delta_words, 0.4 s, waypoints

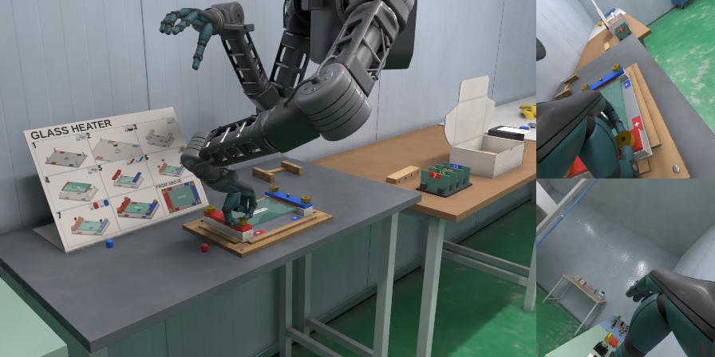R -189 96 1245, -32 70 -63, -30 -71 -63, 96, tips 15 -12 123, 21 106 124, 4 106 125, -13 107 122. L -67 495 1158, 0 100 0, -59 0 -81, 9, tips 18 -30 107, 18 -63 108, 7 -45 62, -10 -43 55. Base. Camera 546, 0 31 95, 100 0 0

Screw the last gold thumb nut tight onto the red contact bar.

R right 0 L right 4 cw 54 close 9t500490495i502511495m500500500r500501501 B500500500
